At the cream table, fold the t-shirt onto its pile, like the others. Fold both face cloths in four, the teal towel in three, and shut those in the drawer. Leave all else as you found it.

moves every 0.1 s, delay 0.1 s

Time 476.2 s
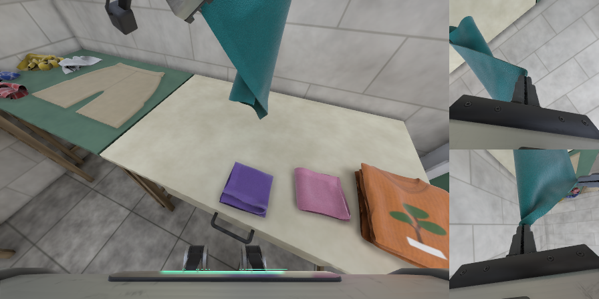C552 R537476359444547568425506434003e604500284 L488509348520536591448425542003e407506292 E500552

R500504497490507513500 L491491500501501506500
R500504497490508513500 L491491500500500505500
R500505497489508512500 L492492501500500505500
R500505498489507512500 L493492501501500506500
R499504498489507512500 L493492501501500506500
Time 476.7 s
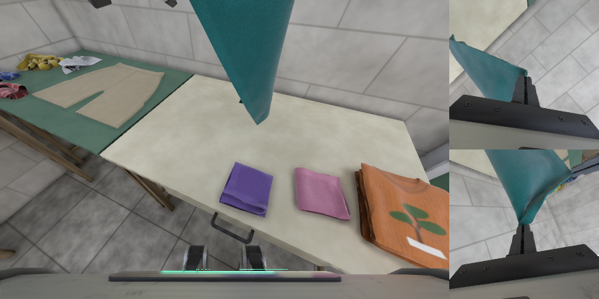C552 R537479358442547567419476447003e605502283 L483504348517537591456420541003e405503290 E500552

R498504497489507513500 L493492501501500506500
R498504497489507513500 L494491501501500506500
R498504497489508512500 L494492501501500506500
R499504497489508512500e504499495 L494492501500500505500
R498505497489507512500 L494492501500500505500
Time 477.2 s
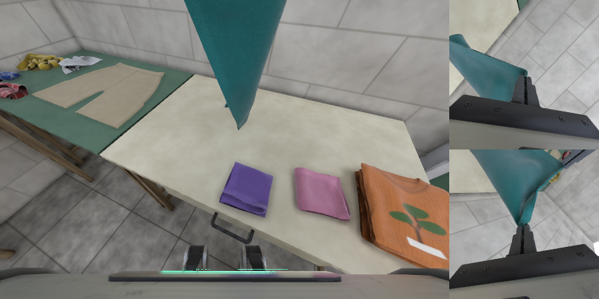C552 R536481356441548565421448466003e607502282 L480500348513538591465416541003e404500288 E500552

R498504497489507512500 L495492500501500506500
R498504497489507512500 L495493501501500506500
R498504497489508512500 L494493501501500506500
R498504497489508512500 L495492501501500506500
R498503498489507512500 L495493501501500506500
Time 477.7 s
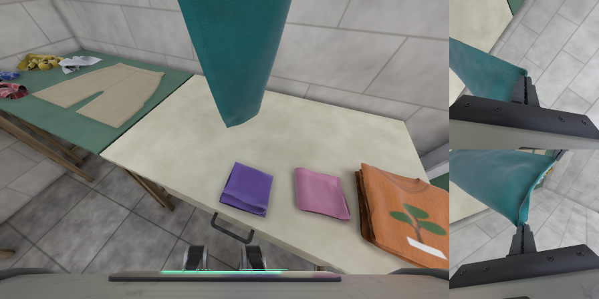C552 R534483355439547564432427489003e608503281 L477496349509538592474412539003e404498287 E500552

R498503498489507512500 L495493501501501506500
R497503497489507512500 L495493502501501505500
R497503497488508512500 L495493501500500505500
R497503497488508512500 L495494501500500506500
R497503497488507512500 L496494501501500506500
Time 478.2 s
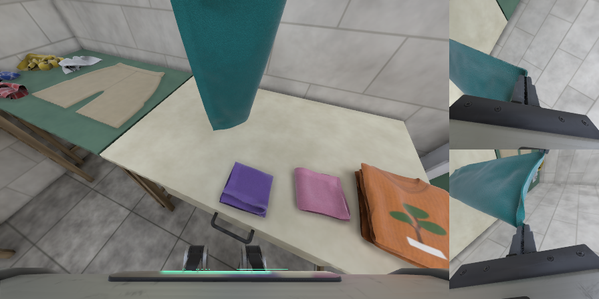C552 R533485353437547562451414515003e609504280 L474492349506539592484409539003e404496286 E500552

R497503498488507511500 L496494502501500506500
R497503498488507511500 L496494501501500506500
R496502497488507512500 L496495501501500506500
R496502497489508512500 L496495501501500506500
R497502498489508511500e502498497 L496494501500500505500
